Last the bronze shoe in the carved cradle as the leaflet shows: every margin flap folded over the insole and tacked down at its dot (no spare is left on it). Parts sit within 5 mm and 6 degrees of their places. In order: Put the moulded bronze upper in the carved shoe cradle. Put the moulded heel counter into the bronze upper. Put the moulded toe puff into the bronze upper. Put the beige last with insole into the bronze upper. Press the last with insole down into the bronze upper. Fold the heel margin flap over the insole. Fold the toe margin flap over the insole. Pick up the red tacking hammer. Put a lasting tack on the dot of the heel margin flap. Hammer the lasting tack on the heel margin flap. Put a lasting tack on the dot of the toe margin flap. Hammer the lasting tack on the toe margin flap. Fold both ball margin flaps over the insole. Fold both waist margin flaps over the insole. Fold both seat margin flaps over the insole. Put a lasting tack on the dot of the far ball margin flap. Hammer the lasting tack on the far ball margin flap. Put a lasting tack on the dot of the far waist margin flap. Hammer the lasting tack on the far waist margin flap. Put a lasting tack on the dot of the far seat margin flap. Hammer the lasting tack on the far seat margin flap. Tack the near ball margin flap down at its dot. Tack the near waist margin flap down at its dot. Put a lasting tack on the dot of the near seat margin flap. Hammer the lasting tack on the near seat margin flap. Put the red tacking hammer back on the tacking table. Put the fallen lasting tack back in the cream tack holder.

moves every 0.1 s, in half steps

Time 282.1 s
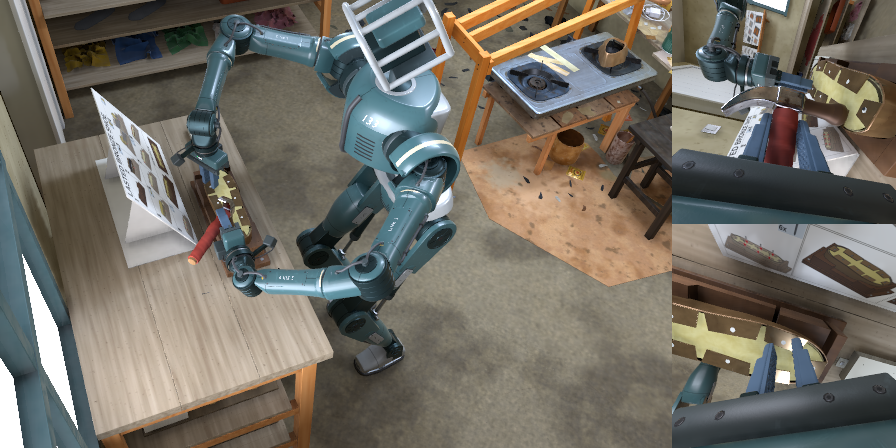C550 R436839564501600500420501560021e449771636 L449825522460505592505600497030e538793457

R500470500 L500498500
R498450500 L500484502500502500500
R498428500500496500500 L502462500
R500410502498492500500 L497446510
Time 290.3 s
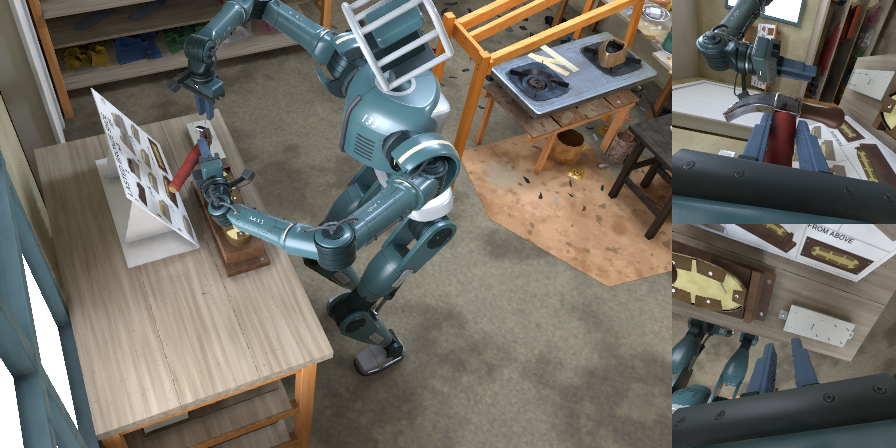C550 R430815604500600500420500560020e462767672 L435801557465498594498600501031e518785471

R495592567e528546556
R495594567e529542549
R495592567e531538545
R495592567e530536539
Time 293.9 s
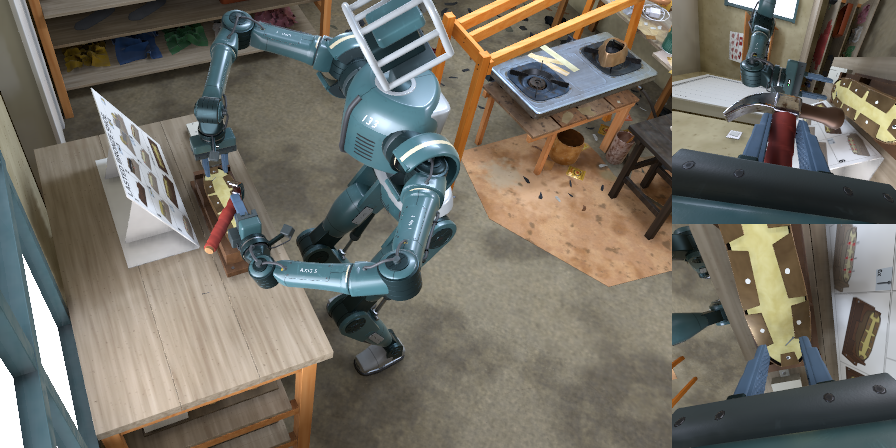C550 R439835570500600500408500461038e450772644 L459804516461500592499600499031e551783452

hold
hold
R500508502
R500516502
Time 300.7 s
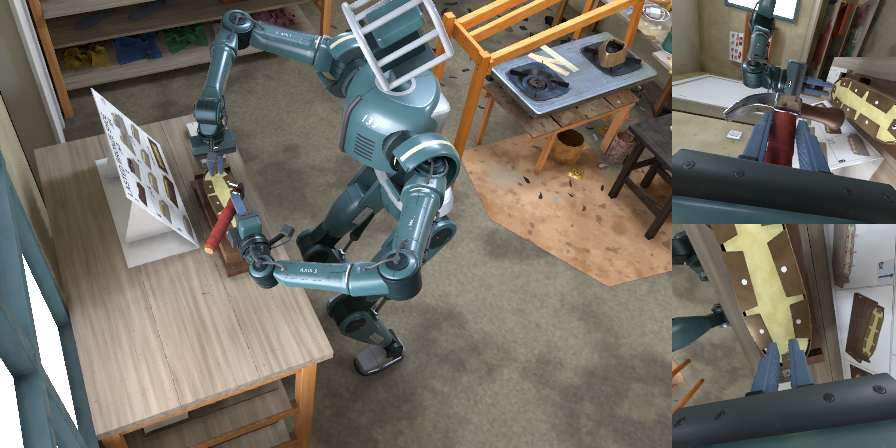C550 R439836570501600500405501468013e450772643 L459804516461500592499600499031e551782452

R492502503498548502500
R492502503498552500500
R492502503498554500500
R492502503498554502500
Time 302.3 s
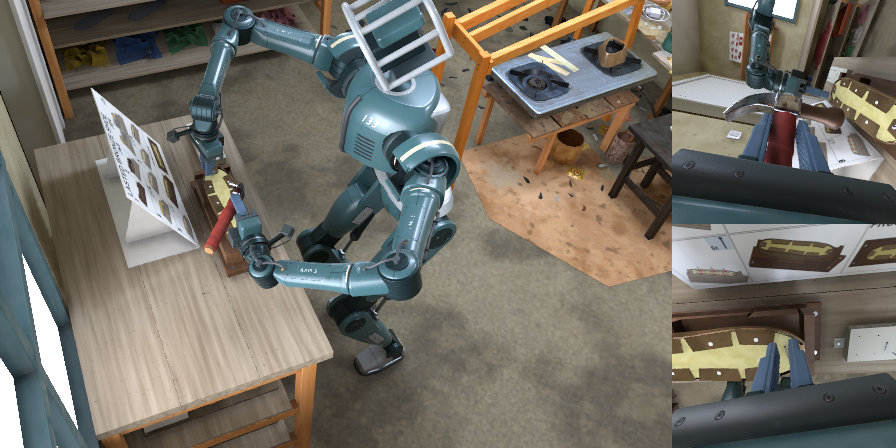C550 R433837572495600497448500585013e451771646 L459804516461500592499600499031e551782452

hold
hold
R502504500500498500500
R502512500500496498500
R502518500502496498500
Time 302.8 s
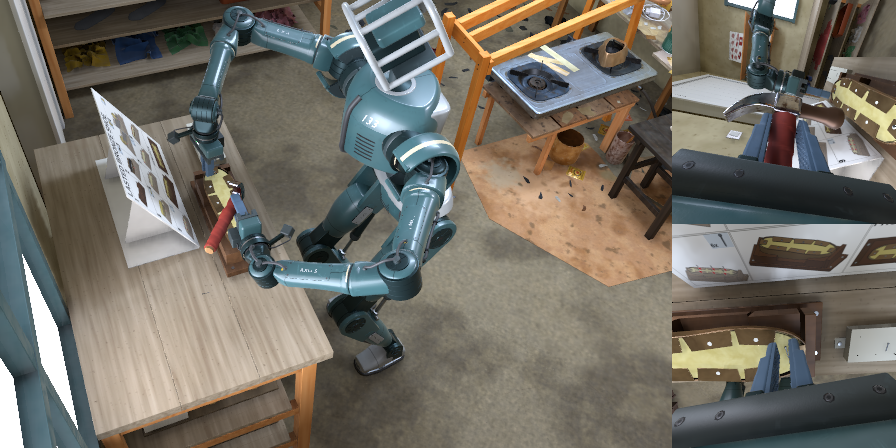C550 R433838572496600497446500584013e451771646 L459804516461500592499600499031e551782452

R502522500502496498500
R502516500
R500508500
R500504500
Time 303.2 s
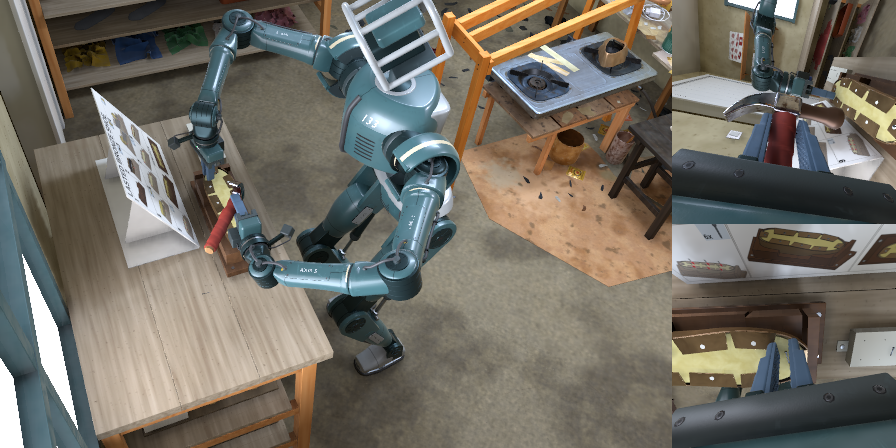C550 R433841572497600498445500583013e450773645 L459804516461500592499600499031e551782452

hold
hold
hold
R498500498
hold
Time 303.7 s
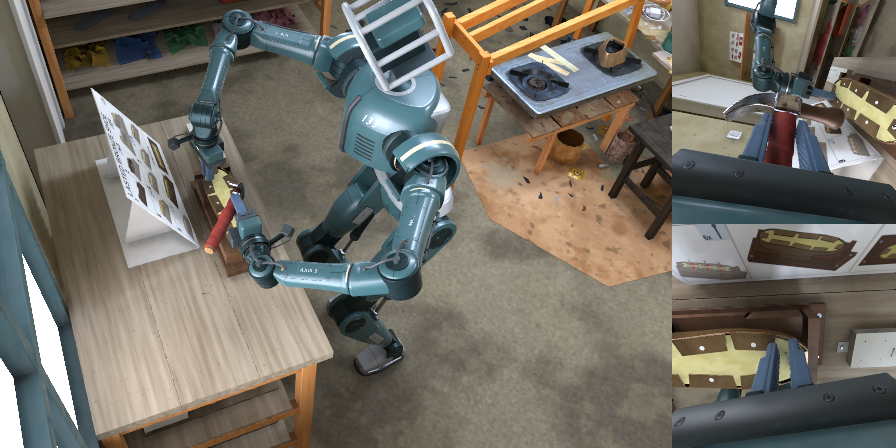C550 R433842572497600498445500583013e450773645 L459804516461500592499600499031e551782452

R500500500
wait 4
R500502500
hold
R500502500
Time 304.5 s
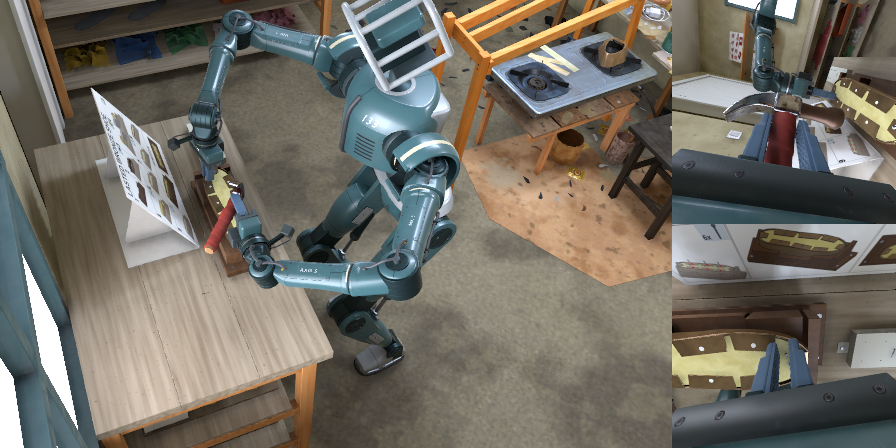C550 R433842572497600498445500583013e450773645 L459804516461500592499600499031e551782452

R500502500
hold
R500504500
R500502500500500500497
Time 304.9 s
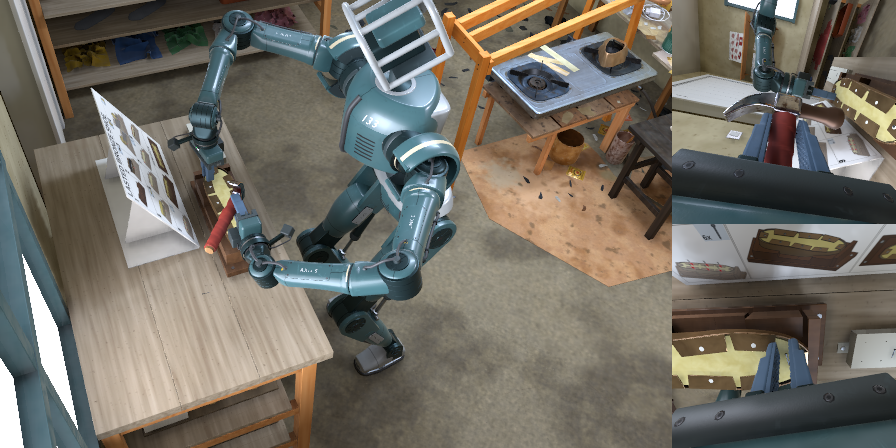C550 R433842572497600498445500583013e450773645 L460804516461500592499600499031e551782452

hold
R500502500500500500497
hold
R500502502500500500497
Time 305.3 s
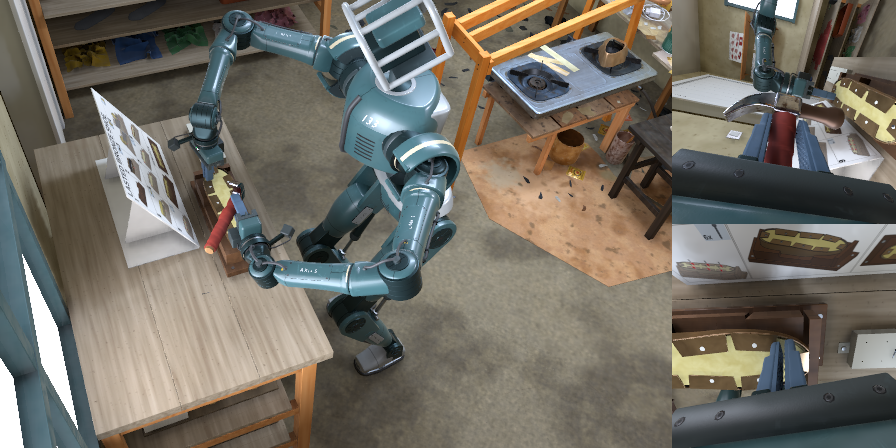C550 R433842572497600498445500583003e450773645 L460804516461500592499600499031e551783452

hold
hold
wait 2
R500500500500500500508
hold
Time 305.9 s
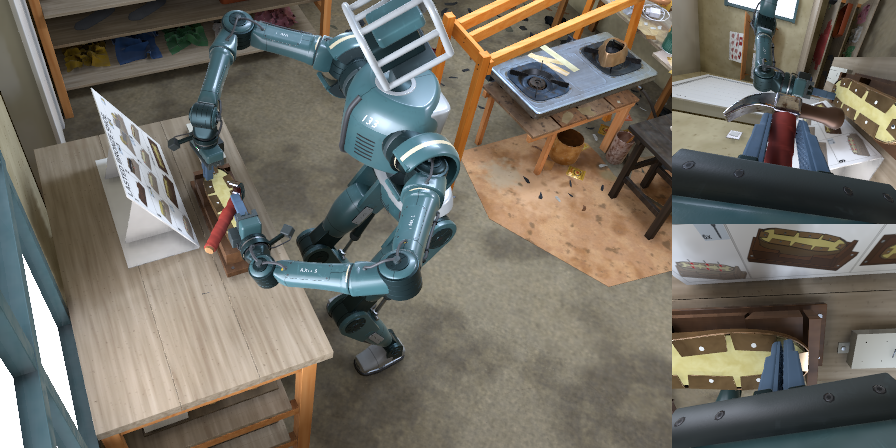C550 R433842572497600498445500583002e450773645 L459804516461500592499600499031e551782452

hold
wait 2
R500498500
R500496500
R500490500
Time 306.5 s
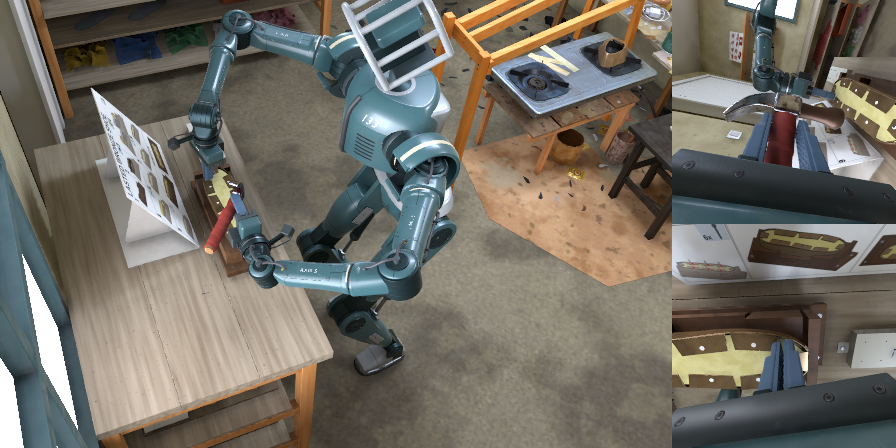C550 R433842572497600498445500583003e450773645 L459804516461500592499600499031e551782452

R500484500
R500474500
R500470500
R500474500
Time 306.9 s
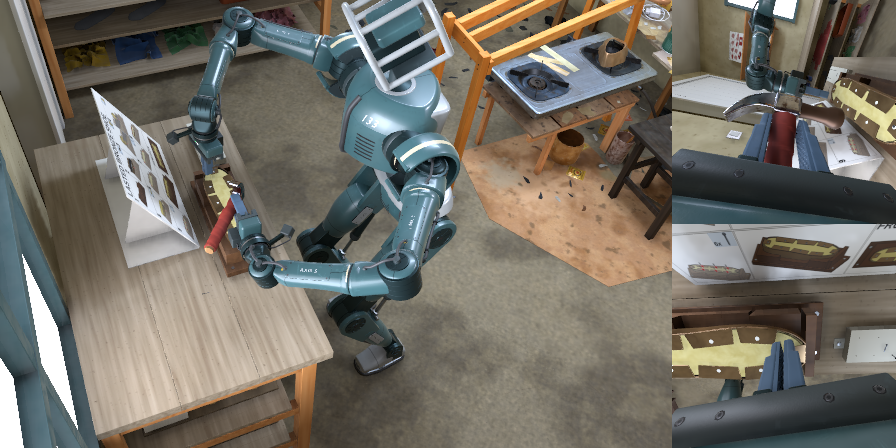C550 R433836572497600498445500583003e450771646 L459804516461500592499600499031e551782452

R500482500
R500490500
hold
hold
hold
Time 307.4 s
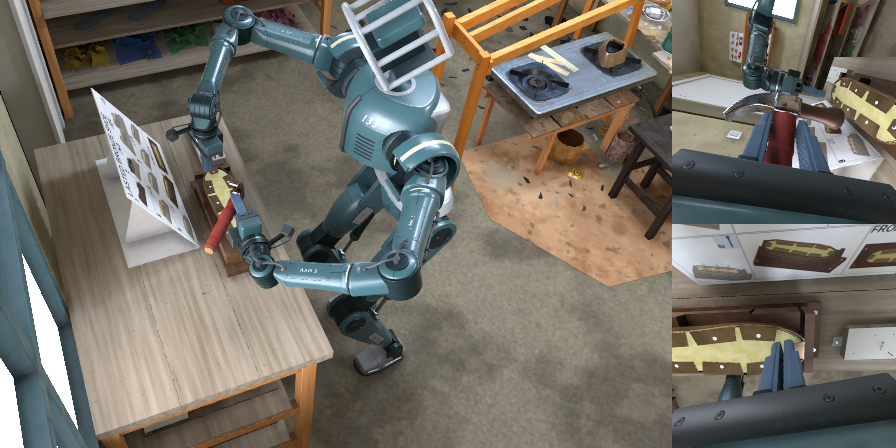C550 R433834572497600498445500583003e451770646 L459804516461500592499600499031e551782452

R490504519495502509500
R478508540490506519500
R466506566483508530500
R456504583480510538500
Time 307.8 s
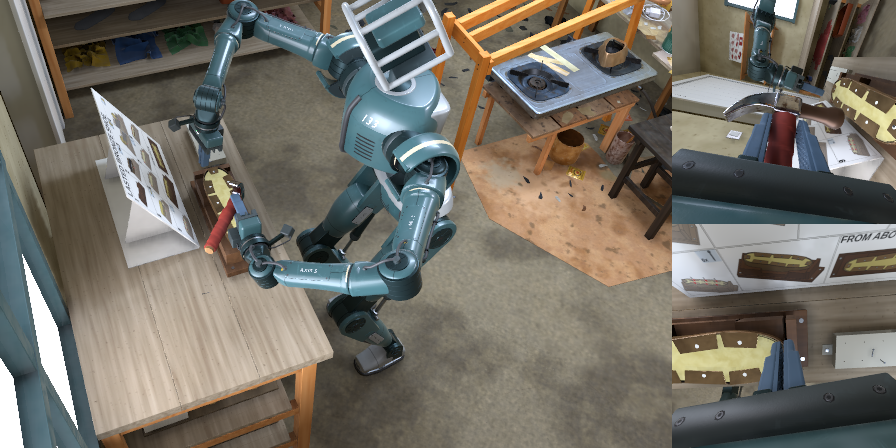C550 R428835580483598491448499585003e454771658 L459804516461500592499600499031e551782452

R453506591478512542500
R453512591476514543500
R458534587478512540500
R462552578482510538500
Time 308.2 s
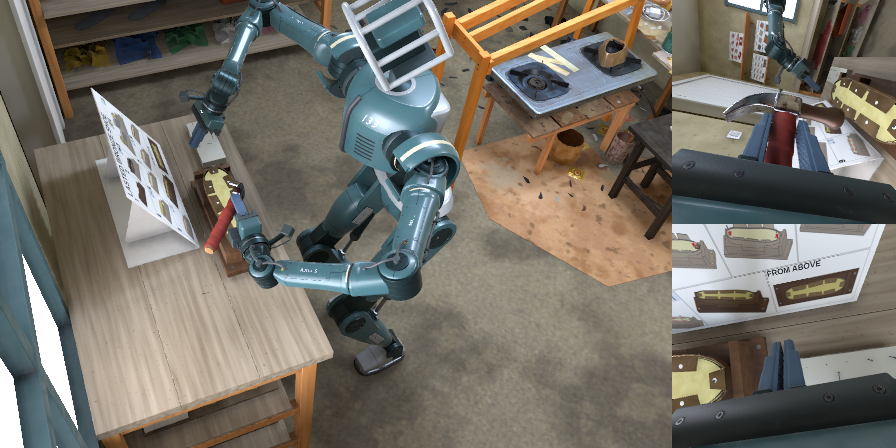C550 R418839600452585478457499590003e467779683 L460804516461500592499600499031e551783452

R470560561485508530500e547532550
R480558542490506519500e527518527
R490546523495502511500
R497532508
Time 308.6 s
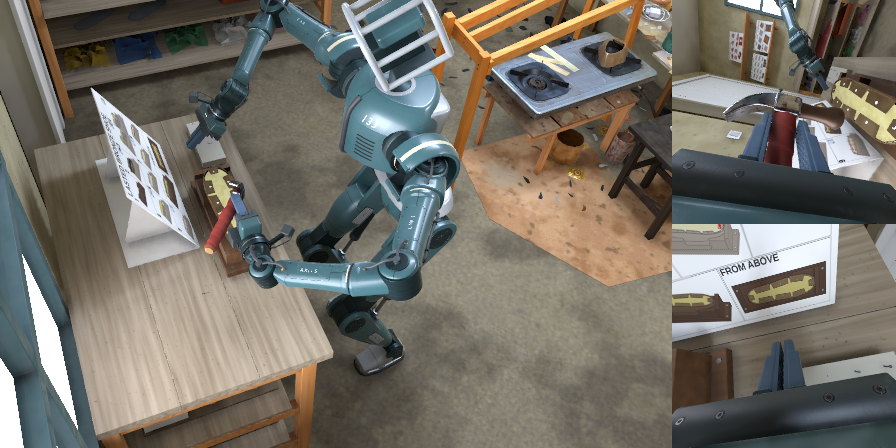C550 R413851610438574473461500592003e474785690 L459804516461500592499600499031e551783452

R500526502
R502522500
R500516500
R500510500
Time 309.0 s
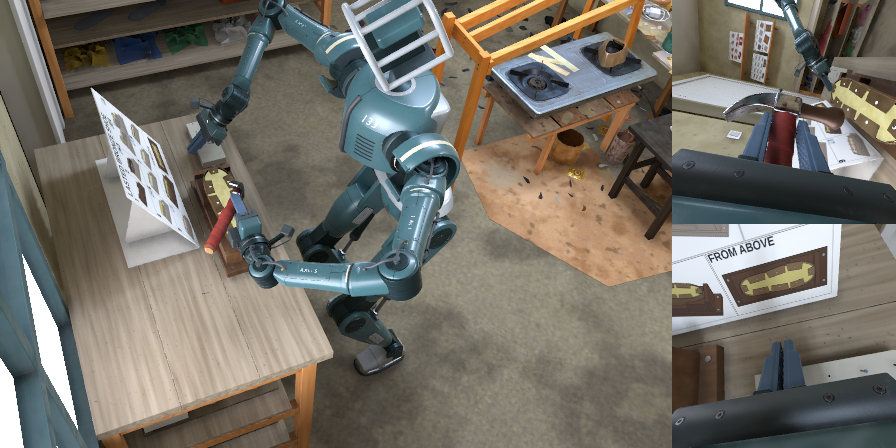C550 R413856611438574473461500592003e473786689 L459804516461500592499600499031e551783452

R502504502
R504498502
R506498501502500496500
R506498503503500492500
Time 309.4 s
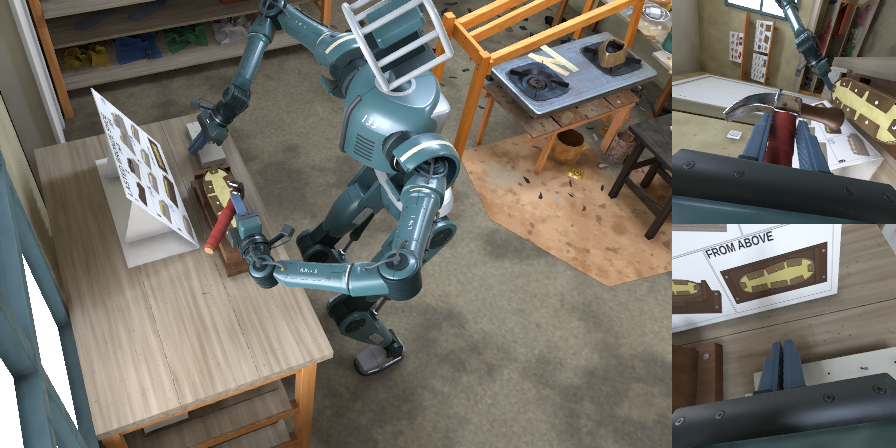C550 R414857611439574474461500592003e474786689 L459804516461500592499600499031e551783452

R506498503507502487500
R507496505508502483500
R506496501507500485500
hold
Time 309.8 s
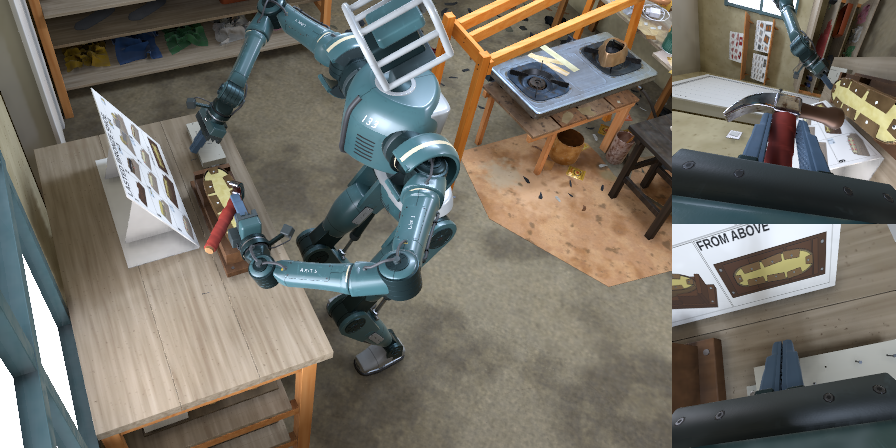C550 R416856612447582478461500592000e472785688 L459804516461500592499600499031e551783452

R500500500500500498500
hold
hold
R500498500500500498514 L500500500
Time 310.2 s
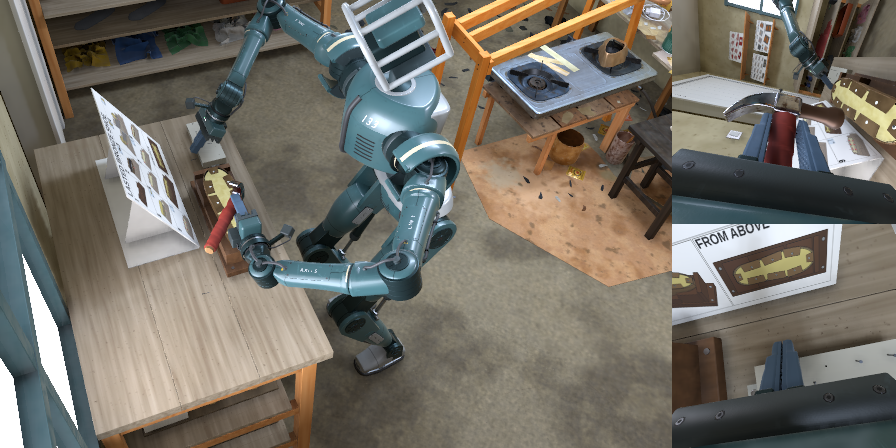C550 R416856611448582478461500592000e472785688 L459804516461500592499600499031e551783452

R500496500502500496500
R496496500507500485500
R496500498513500473500
R494502499516500462500
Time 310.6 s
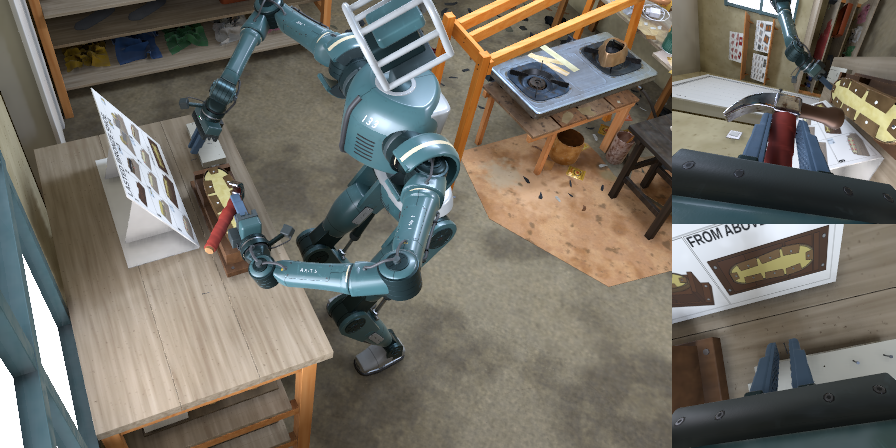C550 R415856611458589482461500592014e469783685 L459804516461500592499600499031e551783452

R494506499520500456500
R494506497520500456500
R496504496518500458500
R498502498513500467500
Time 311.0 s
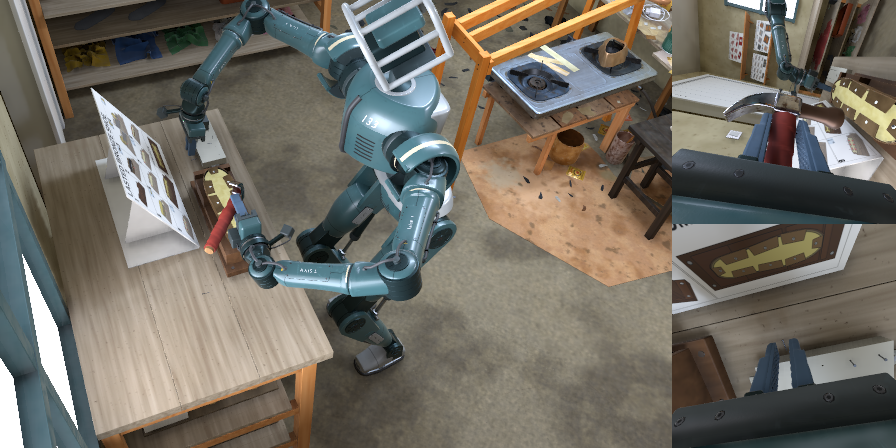C550 R414857611489599496461500592014e460780673 L459805516461500592499600499031e551783452

R498500498508500477500
R500500500505500489500
hold
R500502502500500500500
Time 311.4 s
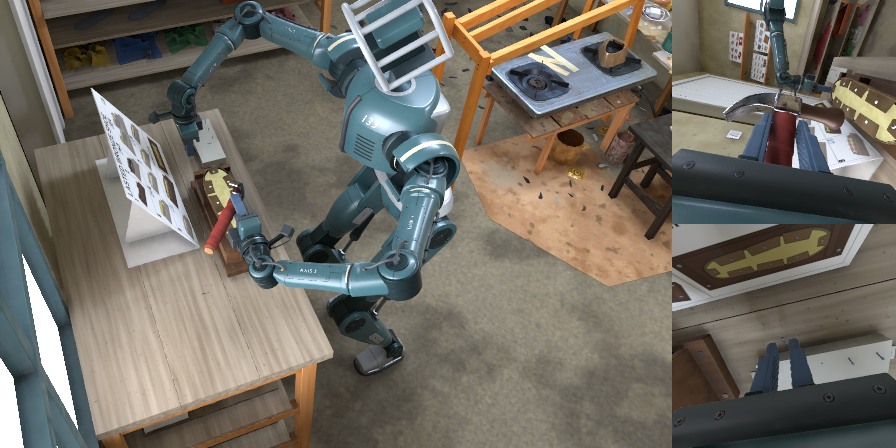C550 R414857611500600500461500592014e457780668 L459804516461500592499600499031e551783452

hold
R500500500
R500500500
R500508500500496500500
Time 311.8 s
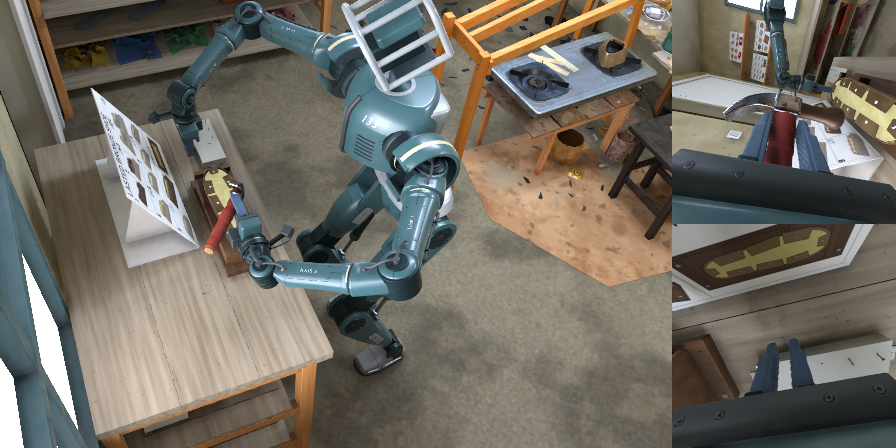C550 R413857611500600500460500592014e457780668 L459804516461500592499600499031e551783452

R502518500500492500500
R504528500500488500500e495500490
R502532500500488500500e495502490
R500522498500492502500e495508492
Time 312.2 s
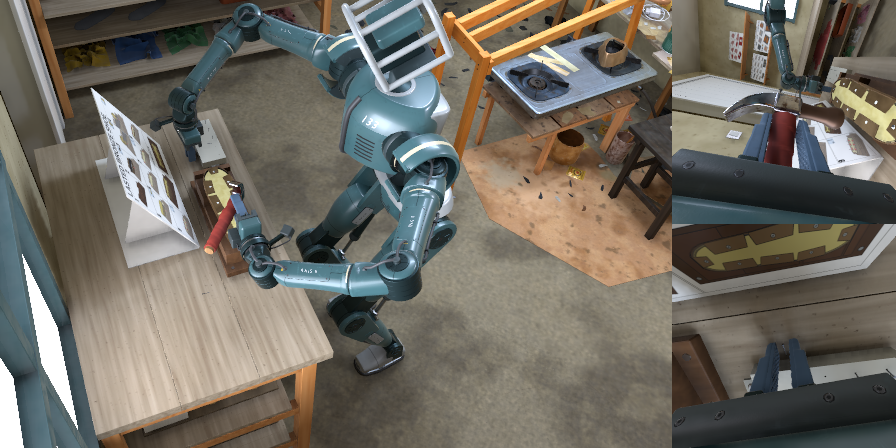C550 R414863611500600500453500588014e456781666 L459805516461500592499600499031e551783452

R502514500e498510498
R502506500500500500500
hold
hold
hold
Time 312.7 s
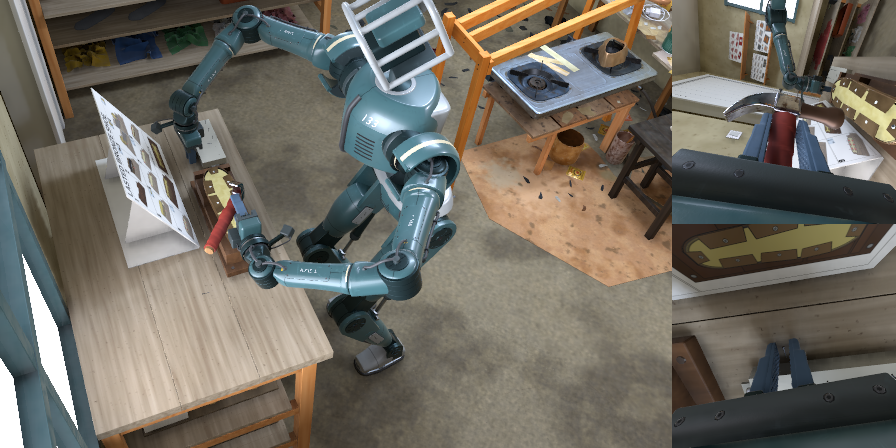C550 R414865610500600500453500588014e456783666 L459805516461500592499600499031e551782452

hold
R500500500
R500504500
hold
R500504502
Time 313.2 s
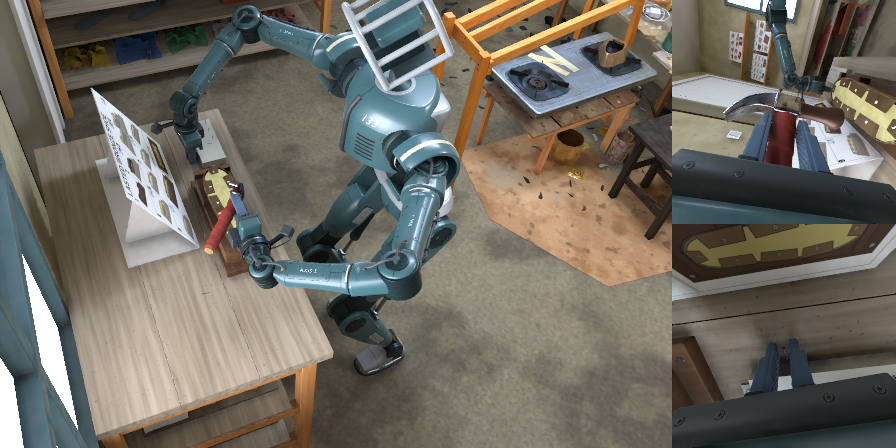C550 R414865610500600500453500588014e456783666 L459804516461500592499600499031e551782452

R500504500
R500506500
hold
R500506502500500500497
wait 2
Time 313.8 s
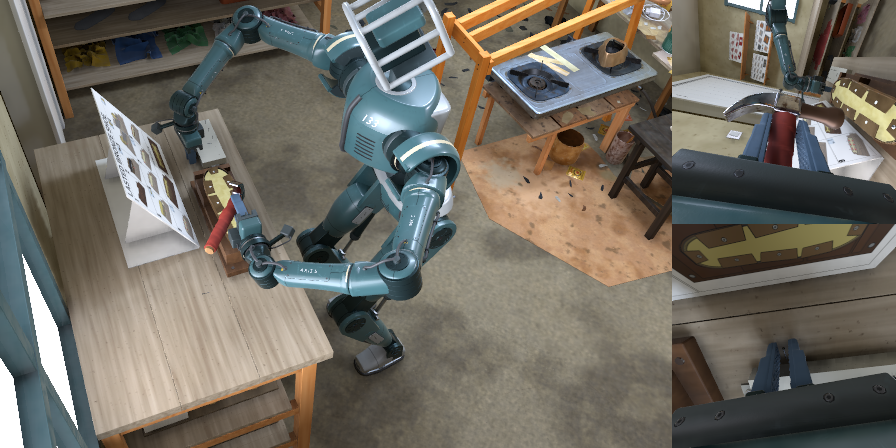C550 R414865610499600500453500588012e456783666 L460804516461500592499600499031e551782452

R500504500500500500497
hold
R500504500500500500497
hold
